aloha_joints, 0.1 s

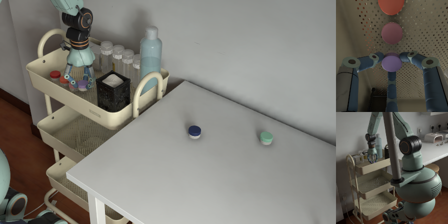R joints 1 30 110 -1 30 37, 434 -7 13, -1 -1 -100, 80 -60 -1, 34, tips 0 -26 146, 22 12 146, -21 12 146. Torso joints 195. Base. Camera -433 -831 821, 69 37 -62, 52 -85 6
[0.011, 0.530, 1.920, -0.011, 0.522, 0.638, 0.24, 0.000, -0.026, 0.146, 0.022, 0.012, 0.146, -0.021, 0.012, 0.146, 0.195, 0.000, 0.000, 0.000]

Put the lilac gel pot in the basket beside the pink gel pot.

[0.013, 0.575, 1.917, 0.002, 0.474, 0.599, 0.14, 0.000, -0.021, 0.144, 0.015, 0.009, 0.143, -0.015, 0.009, 0.143, 0.195, 0.000, 0.000, 0.000]
